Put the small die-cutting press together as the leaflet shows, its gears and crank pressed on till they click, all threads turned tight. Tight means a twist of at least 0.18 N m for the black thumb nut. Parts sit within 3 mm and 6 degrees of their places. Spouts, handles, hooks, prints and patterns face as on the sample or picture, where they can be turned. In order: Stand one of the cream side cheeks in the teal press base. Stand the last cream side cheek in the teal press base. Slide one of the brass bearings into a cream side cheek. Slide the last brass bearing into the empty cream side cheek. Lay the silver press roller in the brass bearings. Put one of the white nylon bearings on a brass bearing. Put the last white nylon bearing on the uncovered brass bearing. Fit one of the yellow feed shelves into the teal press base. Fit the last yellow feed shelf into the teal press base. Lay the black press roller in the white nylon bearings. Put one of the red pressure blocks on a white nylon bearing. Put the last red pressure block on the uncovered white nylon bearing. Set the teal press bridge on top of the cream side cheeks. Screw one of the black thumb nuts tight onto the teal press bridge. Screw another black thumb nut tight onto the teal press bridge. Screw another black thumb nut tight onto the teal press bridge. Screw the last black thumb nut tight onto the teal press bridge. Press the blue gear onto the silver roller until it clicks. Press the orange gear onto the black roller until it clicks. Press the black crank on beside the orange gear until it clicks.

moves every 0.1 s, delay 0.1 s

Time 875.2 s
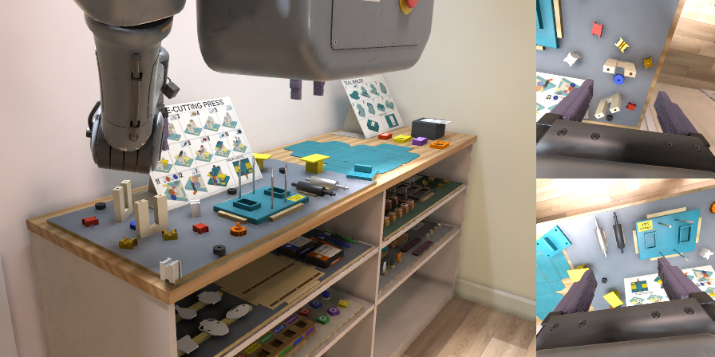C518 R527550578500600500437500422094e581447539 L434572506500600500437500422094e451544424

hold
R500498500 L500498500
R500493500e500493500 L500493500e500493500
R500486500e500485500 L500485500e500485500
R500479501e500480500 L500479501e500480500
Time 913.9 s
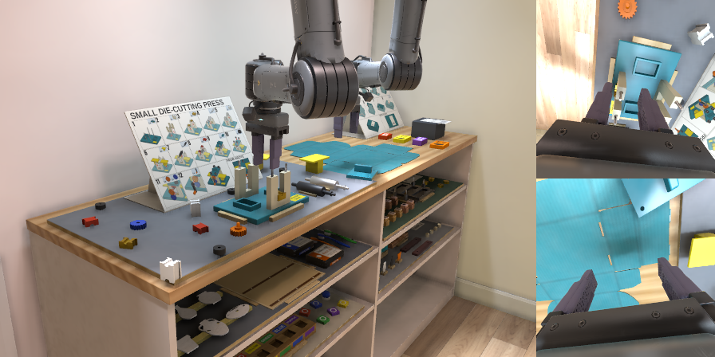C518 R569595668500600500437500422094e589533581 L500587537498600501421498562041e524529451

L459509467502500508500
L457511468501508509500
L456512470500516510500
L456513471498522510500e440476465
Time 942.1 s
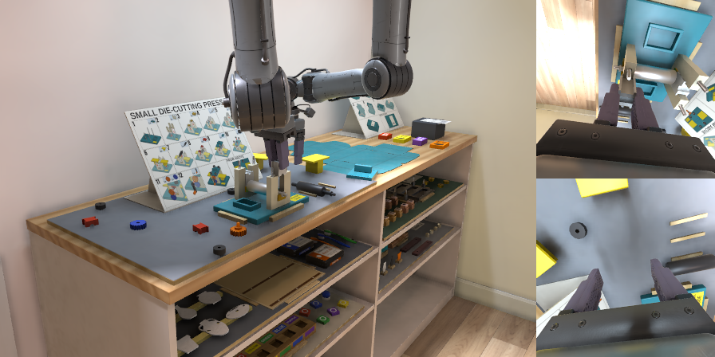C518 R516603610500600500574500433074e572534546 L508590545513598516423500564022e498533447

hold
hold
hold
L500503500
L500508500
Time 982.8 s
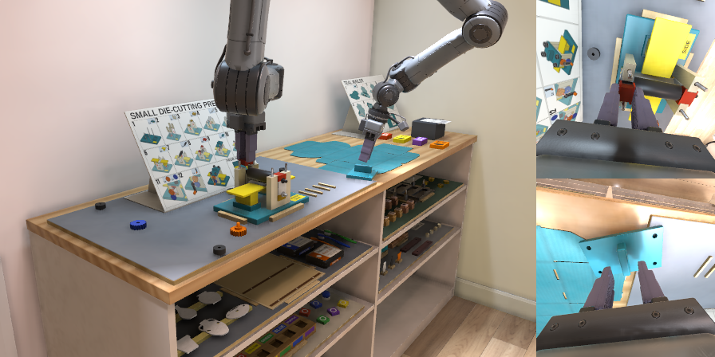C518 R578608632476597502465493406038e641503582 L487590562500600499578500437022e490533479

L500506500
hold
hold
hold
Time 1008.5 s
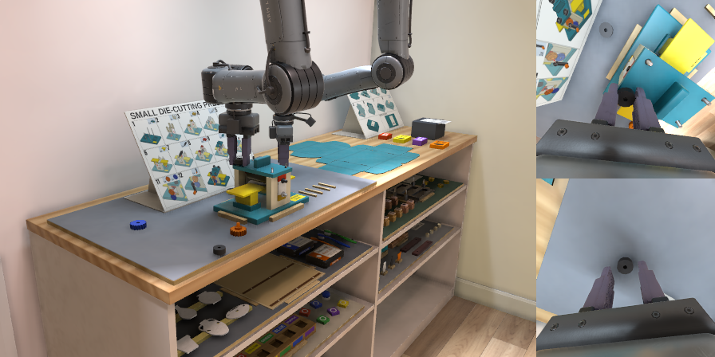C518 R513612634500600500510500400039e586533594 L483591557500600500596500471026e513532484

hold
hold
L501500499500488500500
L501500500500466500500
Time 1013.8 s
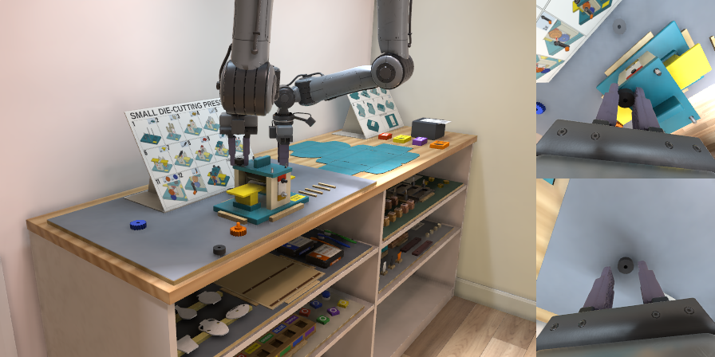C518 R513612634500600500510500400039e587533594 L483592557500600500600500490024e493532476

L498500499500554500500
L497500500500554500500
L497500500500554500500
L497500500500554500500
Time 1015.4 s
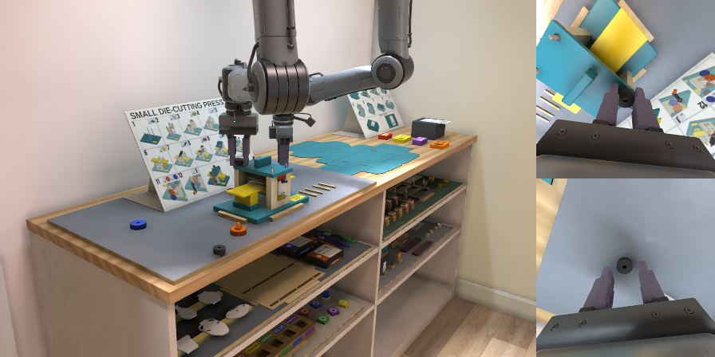C518 R513612634500600500510500400039e586533594 L483592556500600499400500509024e507531471

L499501503501554500500
L500501503501554499500
L500501503500554499500
L500501503500554500500
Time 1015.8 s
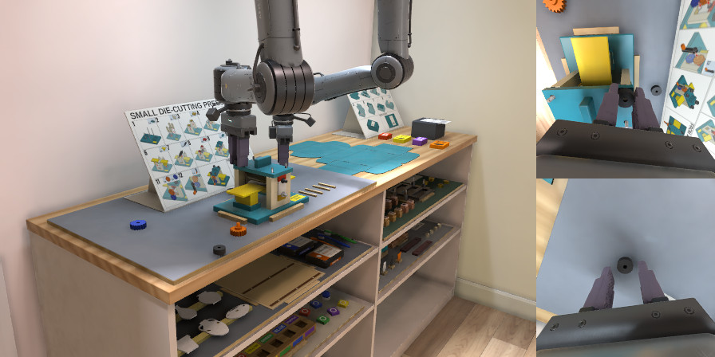C518 R513612634500600500510500400039e587533594 L482592556500600499438500578024e509531474

L501501502500554500500
L501501502500555499500
L501501501500555499500
L501501501500554500500
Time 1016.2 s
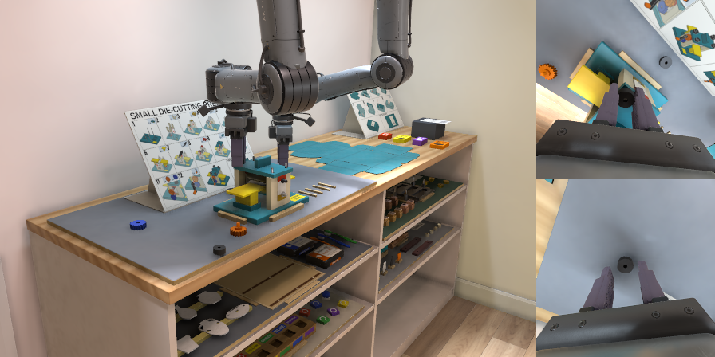C518 R513612634500600500510500400039e587533594 L482592557500600500524500597024e511532479

L501501501500554500500e500501506
L500501500500550500500e499500500
L500501500500532500500
L500501500500513500500
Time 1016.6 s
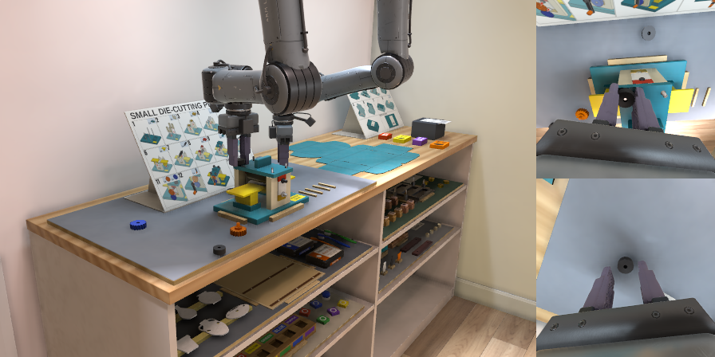C518 R513612634500600500510500400039e586533594 L482592557500600500581500559024e512532483

hold
L500501499
L500501499500506500500
L500501499500525500500e498500498
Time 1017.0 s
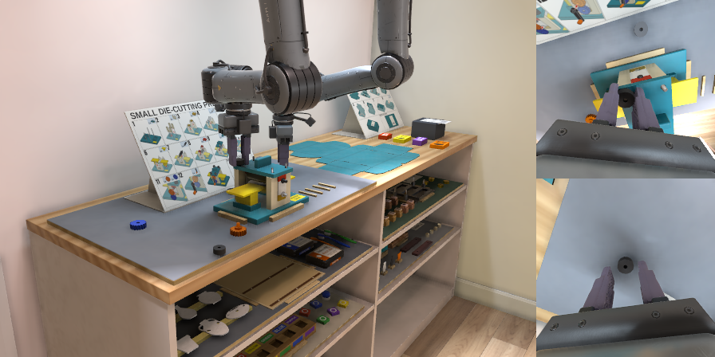C518 R513612634500600500510500400039e587533594 L482592557500600500590500544024e512532483

L500501499500542500500e498500498
L499501499500532500500
L499501499500513500500
hold
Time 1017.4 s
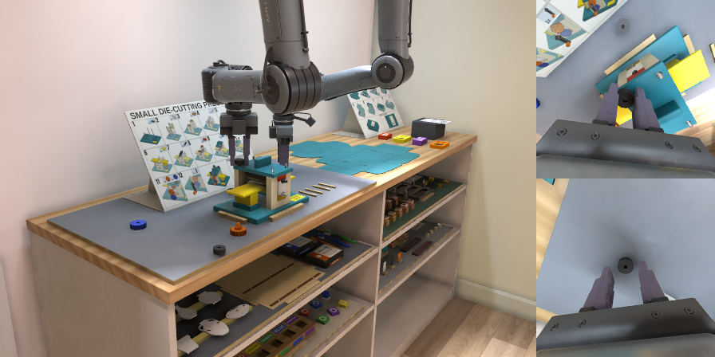C518 R513612634500600500510500400039e587533594 L483592557500600500600500505025e512532483

hold
hold
L499501499500524500500e499500501
L499501499500543500500e500500503
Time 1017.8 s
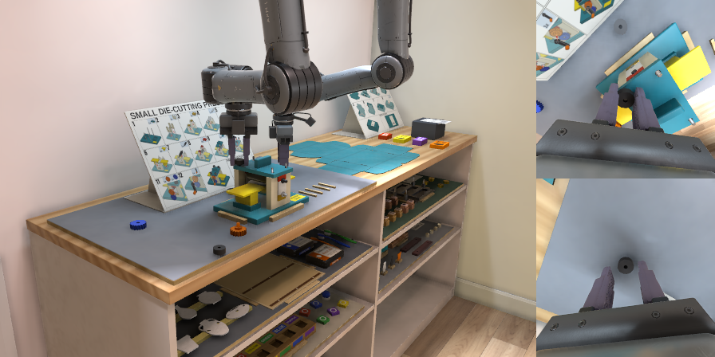C518 R513612634500600500510500400039e587533594 L483592557500600500600500498025e512532483

L498501499500533500500
L498501500500513500500
hold
hold
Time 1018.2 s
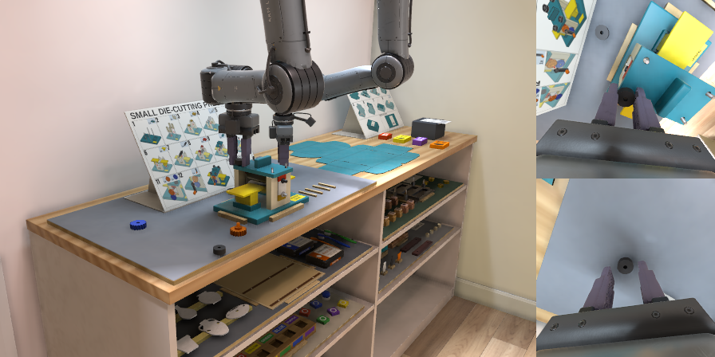C518 R513612634500600500510500400039e587533594 L483592557500600500592500462026e513532485

L498501501500500500510
L498501501500500500509
hold
hold
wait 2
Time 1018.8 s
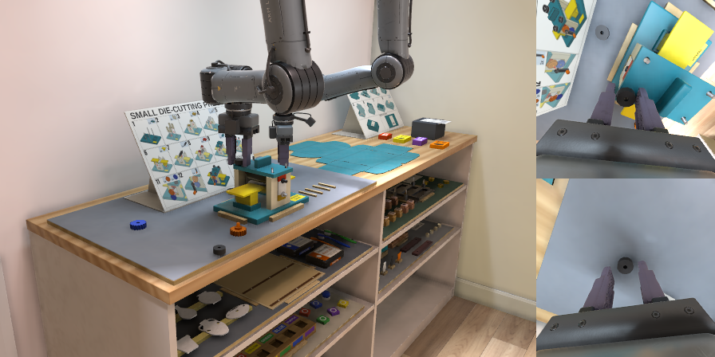C518 R513612634500600500510500400039e587533594 L482592557500600500592500461035e513532485

L501501500500488500500
L501501500500468500500
L501501500500453500500
L500501501500448501500
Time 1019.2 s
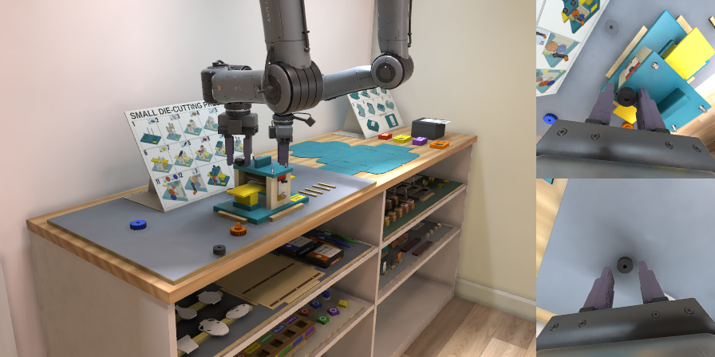C518 R513612634500600500510500400039e586533594 L482592557501600499600499492035e513532483

L499501502500448501500
L498501502500448501500
L498501503501447501500
L497501502501447501500
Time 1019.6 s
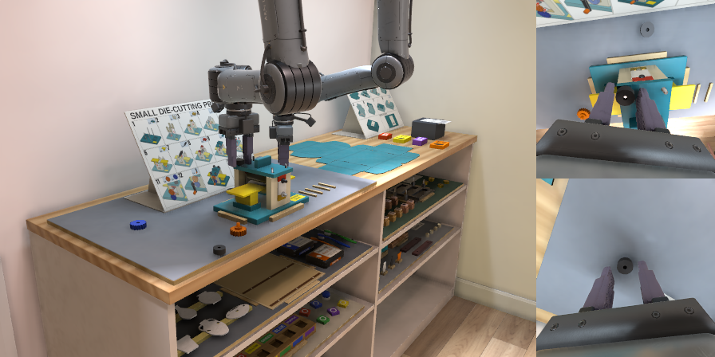C518 R513612634500600500510500400039e587533594 L483592556501600499583500556035e511532478

L497501501500459501500
L499501500500480501500
hold
hold
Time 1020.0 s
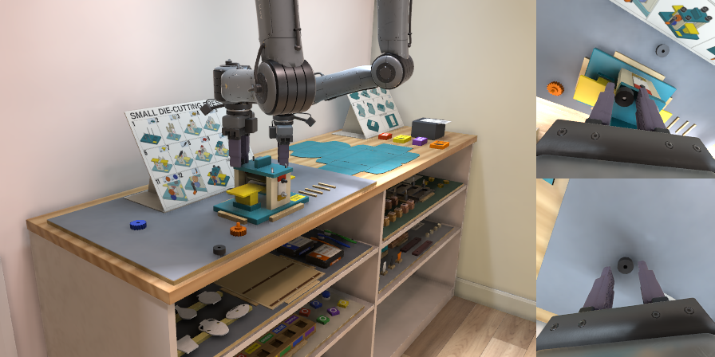C518 R513612634500600500510500400039e587533594 L482592557500600500538500592035e509531474

hold
L499501500500501500465
hold
L500501500
hold
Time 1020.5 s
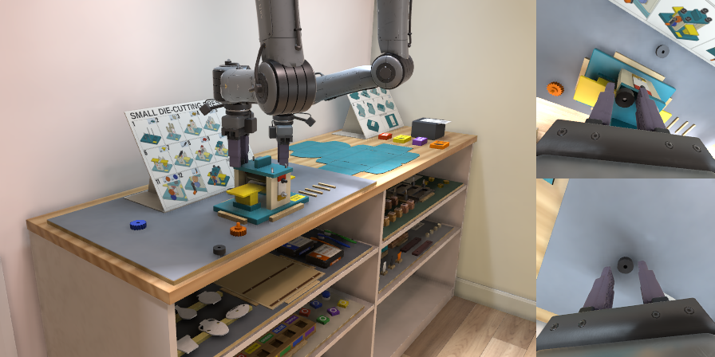C518 R513612634500600500510500400039e587533594 L482592557500600500539499592035e509531474

hold
hold
hold
hold
L501501501500513500500
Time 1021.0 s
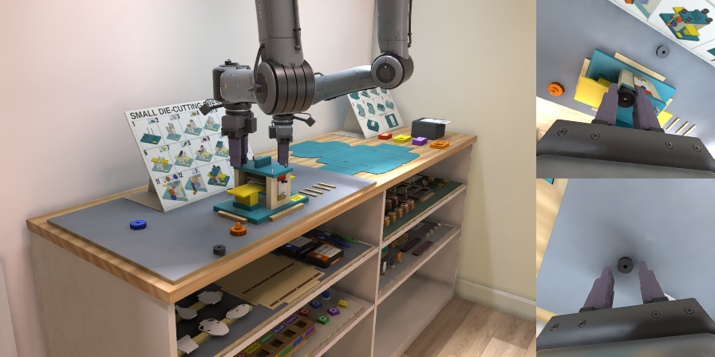C518 R513612634500600500510500400039e587533594 L482592557500600500539500592026e509531474

L501501501500535500500
L500501501500551500500
L500501500500556500500
L501501499500544500500e502501506
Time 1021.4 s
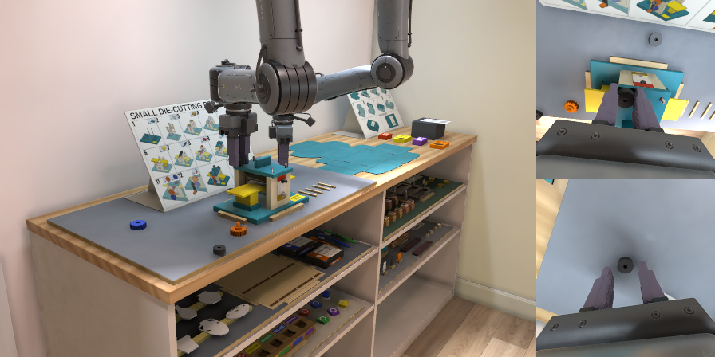C518 R513612634500600500510500400039e587533594 L482592557500600500574500567025e510532477

L500501499500523500500
hold
hold
L500501498499524500500
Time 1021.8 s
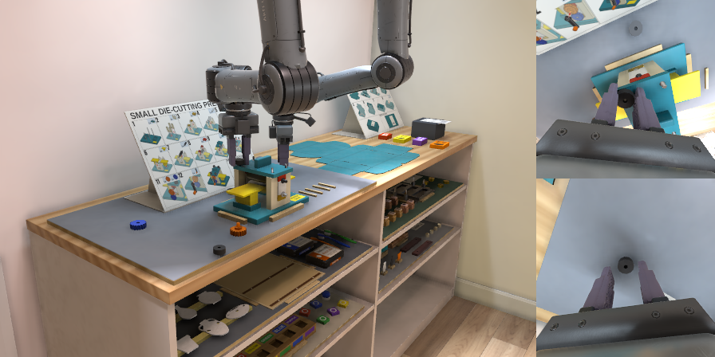C518 R513612634500600500510500400039e587533594 L482592557500600500594500534026e511532479

L500501498500544500500
L499501499500533500500
hold
hold
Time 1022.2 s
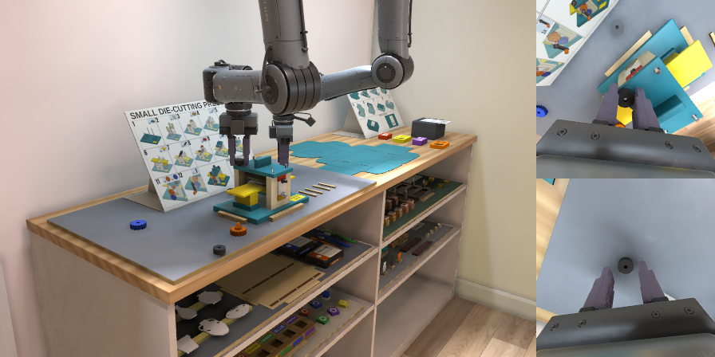C518 R513612634500600500510500400039e587533594 L483592557500600500600500493025e512532482

L499501499500501500500
L499501499500501500511
hold
hold
hold
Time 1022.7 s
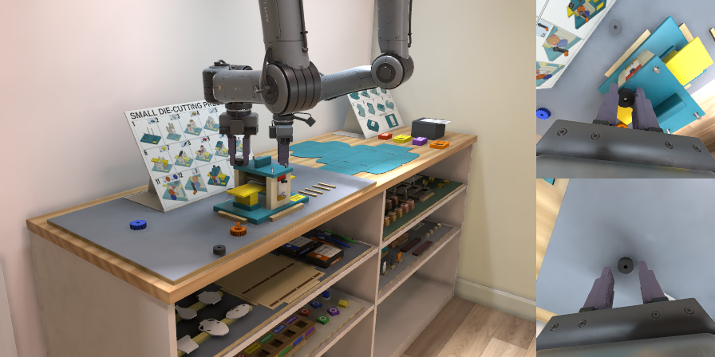C518 R513612634500600500510500400039e587533594 L483592557500600500600500492025e512532482

hold
L500501500
L500501500500496500500
L500501500500478500500
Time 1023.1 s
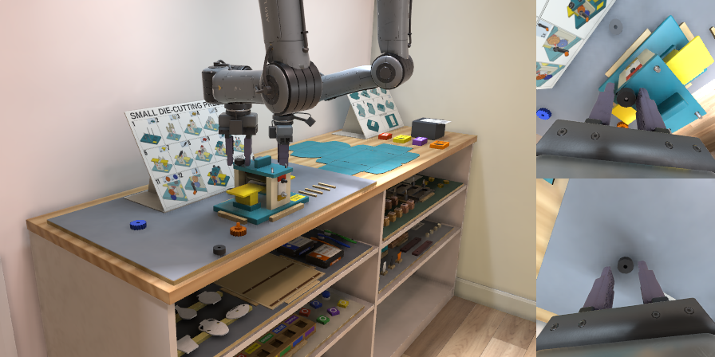C518 R513612634500600500510500400039e586533594 L482592557500600500600500492036e512532482

L500501500500459500500
L499501501500450501500
L498501502500447501500
L497501503500447501500
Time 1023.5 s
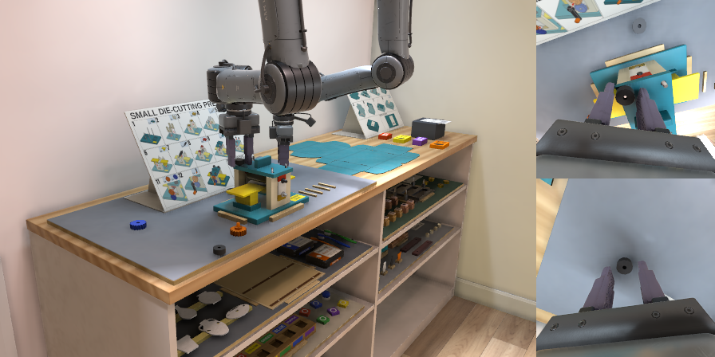C518 R513612634500600500510500400039e587533594 L483592556501600500587500550036e511532478

L498501502500448501500
L499501501500447501500
L499501500500451500500
L498501499500470500500
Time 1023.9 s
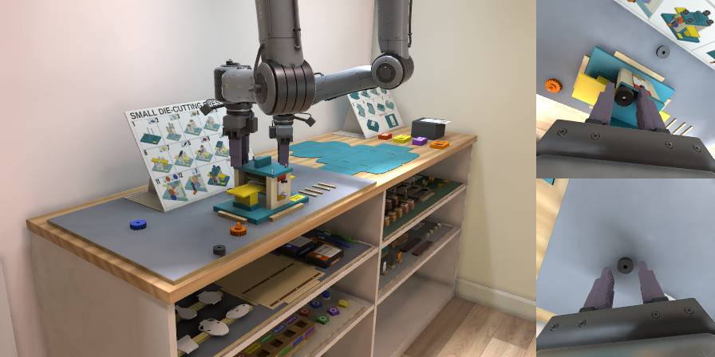C518 R513612634500600500510500400039e587533594 L483592557500600500526500597035e509531474

L499501500500489500500
L501501500
hold
L501501500500501500465
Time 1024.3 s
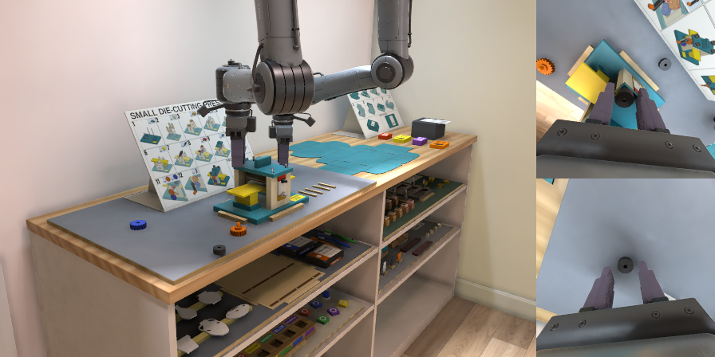C518 R513612634500600500510500400039e586533594 L482592557500600500508500600035e508531473

hold
hold
hold
hold
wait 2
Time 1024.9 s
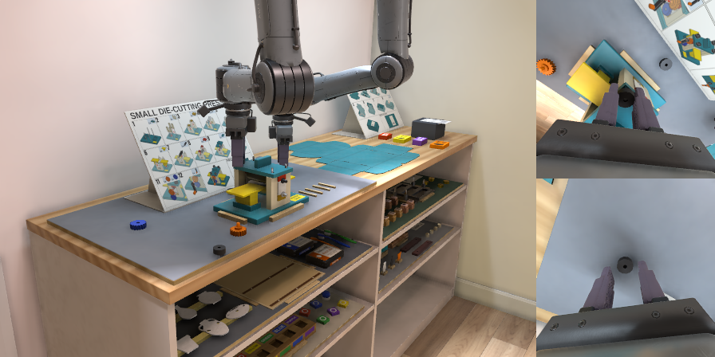C518 R513612634500600500510500400039e586533594 L482592557500600500508500600025e508531473

hold
L501501501500504500500
L501501501500524500500
L501501501500546500500
L500501501500556500500
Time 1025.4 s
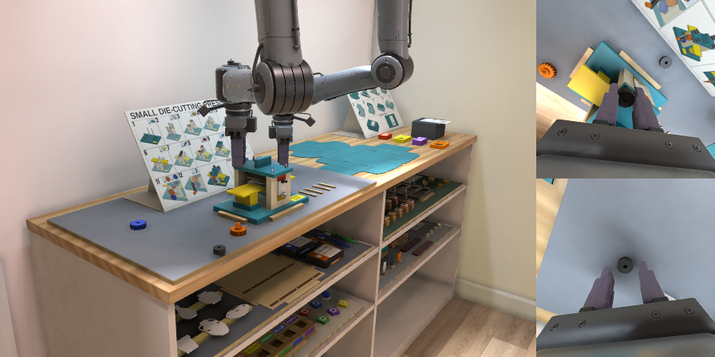C518 R513612634500600500510500400039e587533594 L482592557500600500521500598026e508531473

L501501501500554500500
L501501500500534500500
hold
hold
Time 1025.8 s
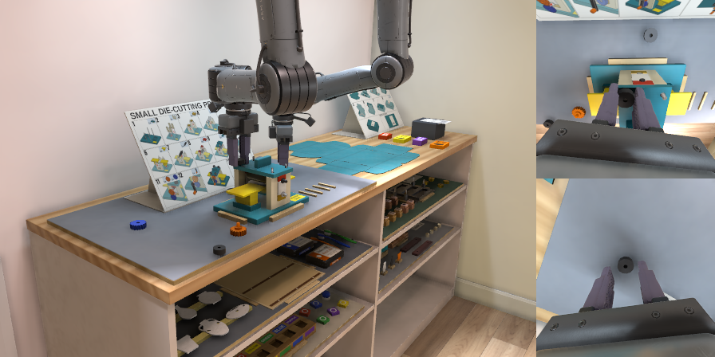C518 R513612634500600500510500400039e587533594 L482592557500600500578500562025e510532477

L500501500500501500500
L500501500500505500500
L500501500500524500500e501500502
L500501499500545500500
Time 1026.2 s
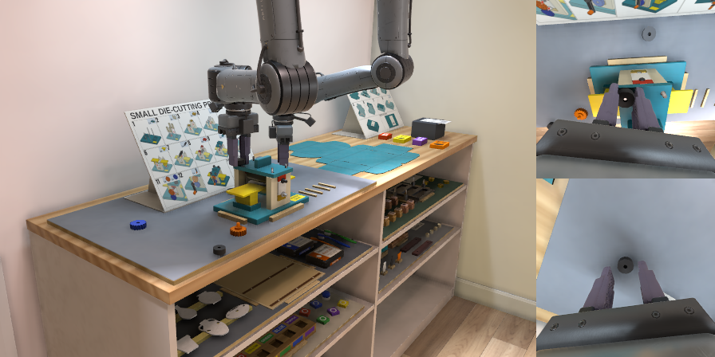C518 R513612634500600500510500400039e587533594 L482592557500600500580500560024e510532477

L500501499500555500500
L500501499499553500500
L499501499500533500500
L499501499500512500500
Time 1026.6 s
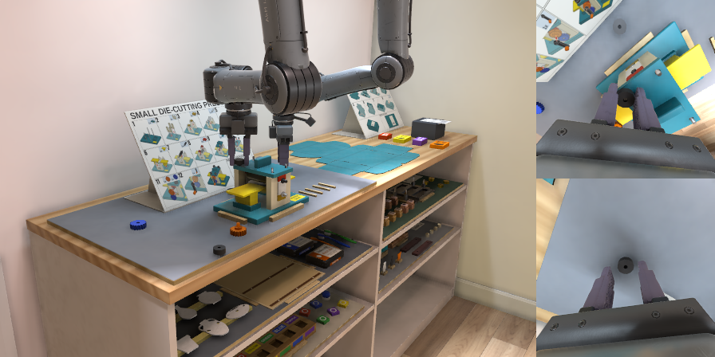C518 R513612634500600500510500400039e587533594 L483592557500600500600500492026e512532482

hold
hold
L498501499500500500511
hold
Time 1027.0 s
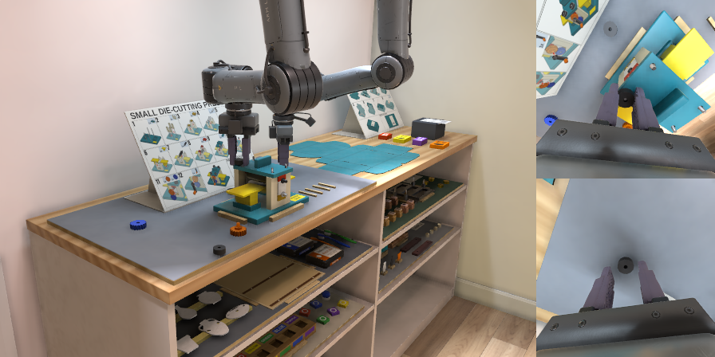C518 R513612634500600500510500400039e587533594 L483592557501600500598499481024e513532483

hold
hold
hold
hold
L500501500500496500500
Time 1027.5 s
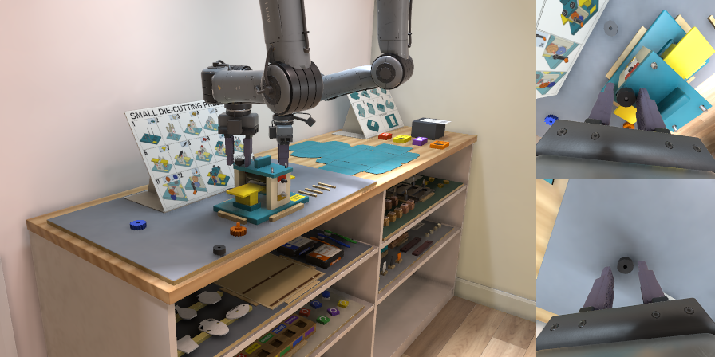C518 R513612634500600500510500400039e586533594 L482592557501600500598499481036e513532483

L500501500500478501500
L500501501500458501500
L500501501500448500500
L499501503501446500500
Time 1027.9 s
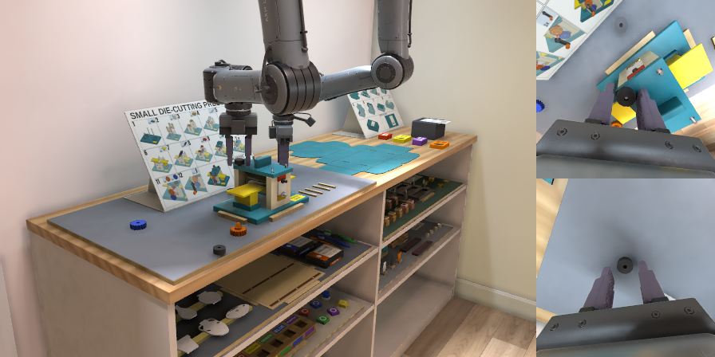C518 R513612634500600500510500400039e586533594 L482592557500600500600500502036e512532480

L498501503500447501500
L498501502500447501500
L498501501500446501500
L497501500500450501500
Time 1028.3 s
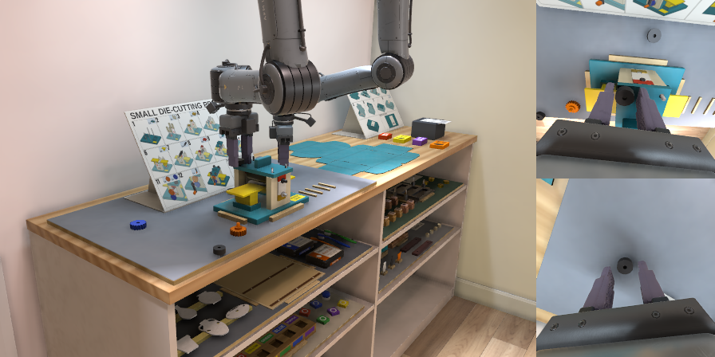C518 R513612634500600500510500400039e587533594 L483592557501600499570500572036e511532476

L497501500500468501500
hold
hold
hold
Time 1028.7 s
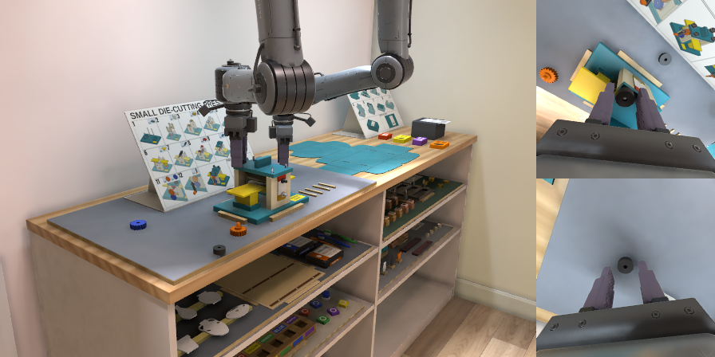C518 R513612634500600500510500400039e586533594 L482592557500600500519500598035e509531473

L500501500500500500465
hold
hold
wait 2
L500501501
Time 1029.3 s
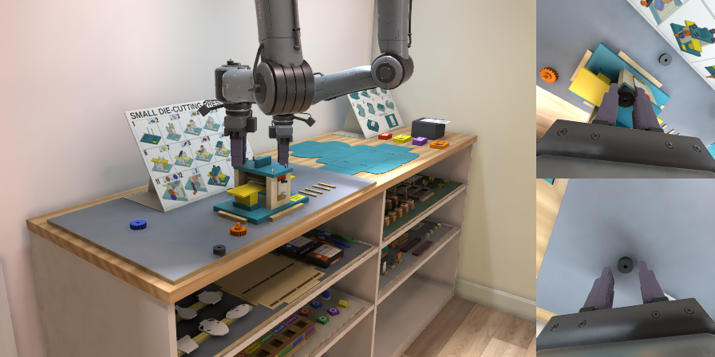C518 R513612634500600500510500400039e587533594 L482592557500600500519500598025e509531473

hold
hold
L500501501500512500500
L500501501500534500500
L501501501500551500500
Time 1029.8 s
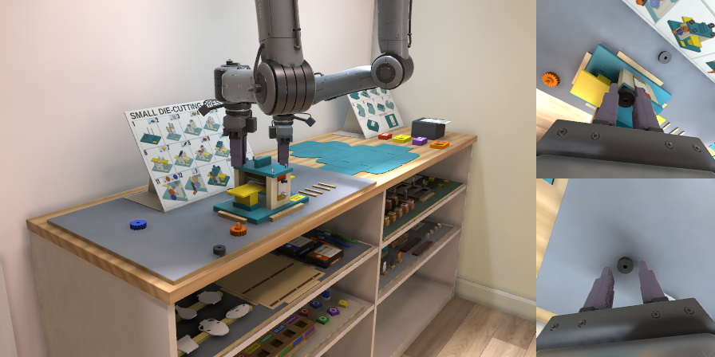C518 R513612634500600500510500400039e587533594 L482592557500600500531500595025e509531473

L501501500500557500500
L501501500500545500500e502501506
L500501499500522500500
L500501499500506500500
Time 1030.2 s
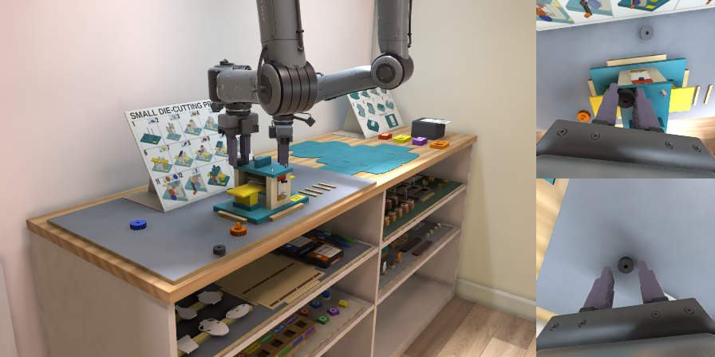C518 R513612634500600500510500400039e587533594 L482592557500600500585500553025e510532477

hold
hold
L500501499500523500500
L500501499500546500500
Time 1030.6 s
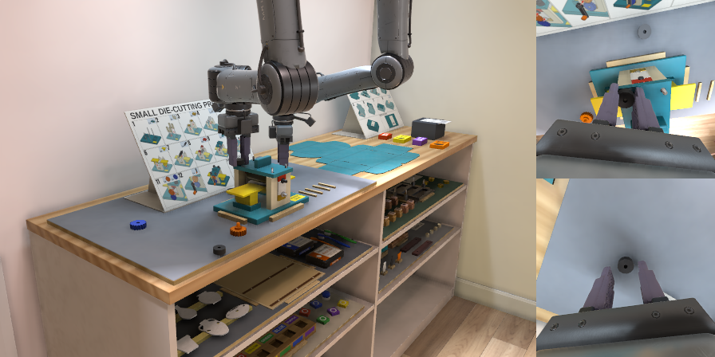C518 R513612634500600500510500400039e586533594 L482592557500600500586500552024e510532477

L500501499500555500500
L499501499500553500500
L499501500500534500500
hold
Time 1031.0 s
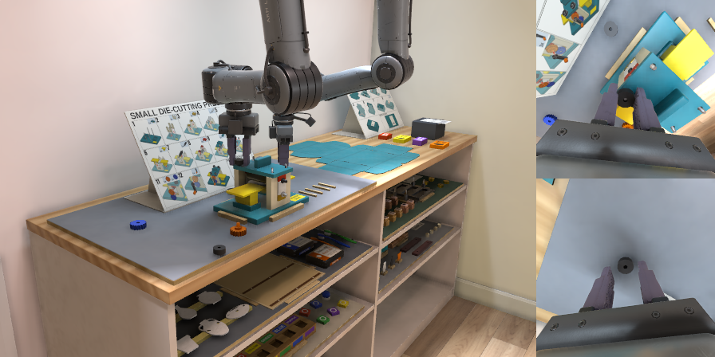C518 R513612634500600500510500400039e587533594 L483592557501600500597500476026e512532483

hold
L498501499
L498501499500500501510
hold
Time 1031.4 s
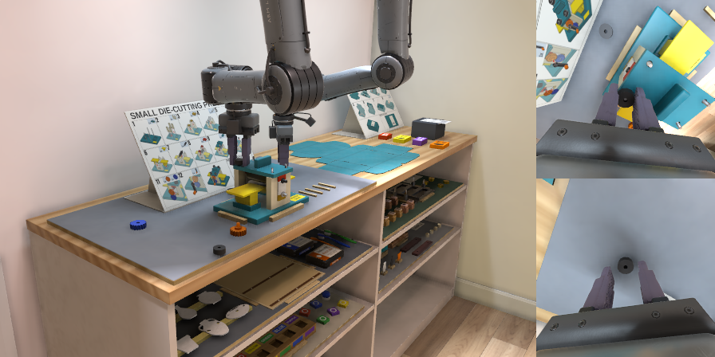C518 R513612634500600500510500400039e587533594 L483592557500600500596500471025e513532484

hold
hold
hold
hold
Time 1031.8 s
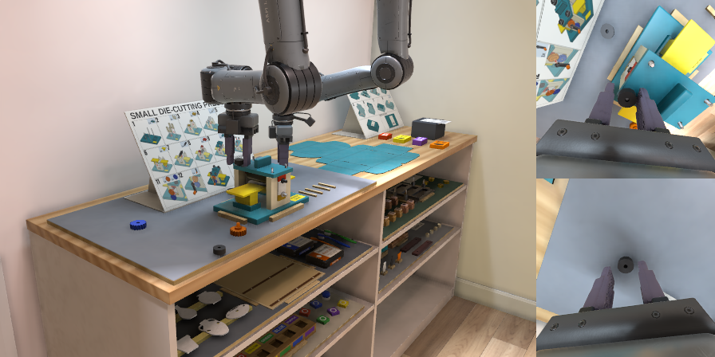C518 R513612634500600500510500400039e586533594 L482592557500600500596500470035e512533483

L500501499500496500500
L500501499500478500500
L501501500500458500500
L501501502500449500500
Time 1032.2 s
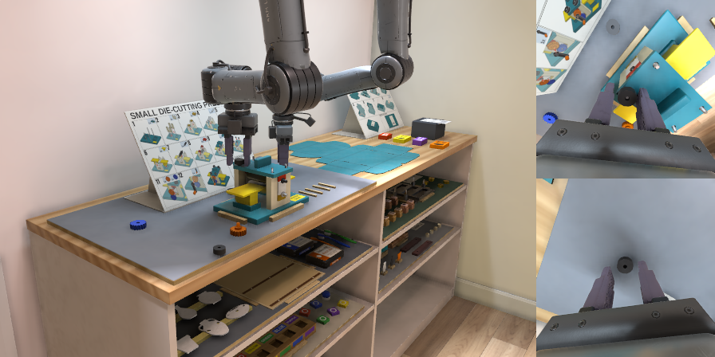C518 R513612634500600500510500400039e586533594 L482592557500600500599500483036e513532483

L500501503500447500500
L498501503501446501500
L497501503501447501500
L497501501500447501500
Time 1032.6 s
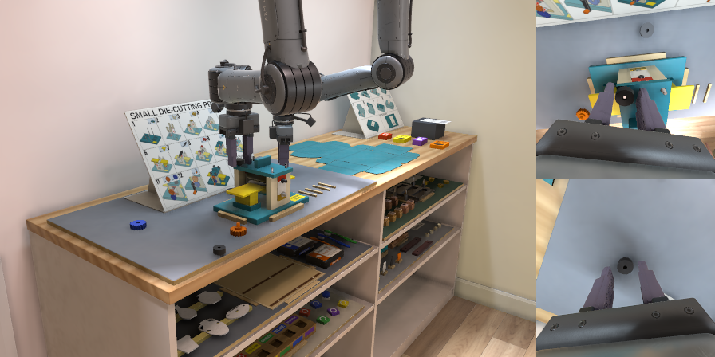C518 R513612634500600500510500400039e587533594 L483592557501600500576499565036e512532478

L498501501500451501500
L498501500500469501500
L498501500500488501500
hold
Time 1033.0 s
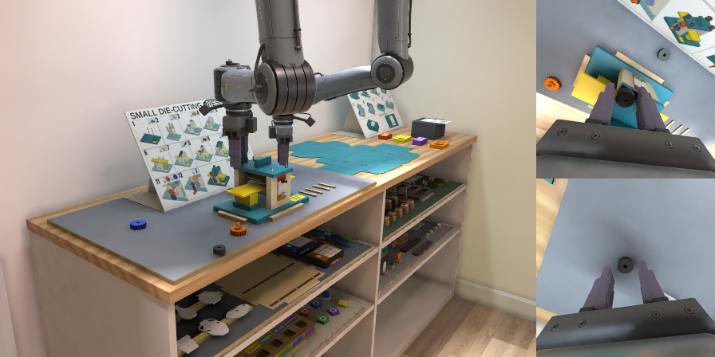C518 R513612634500600500510500400039e586533594 L482592557500600500530500596035e509531474

hold
L500501500500500500465
hold
hold
hold
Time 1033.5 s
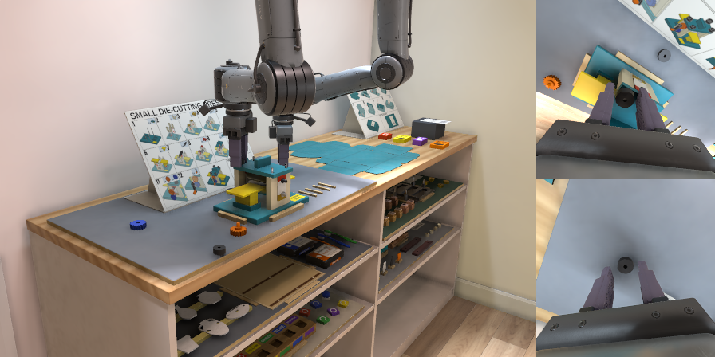C518 R513612634500600500510500400039e586533594 L482592557500600500529500596035e509531473

hold
hold
L501501501500504500500
L501501501500523500500
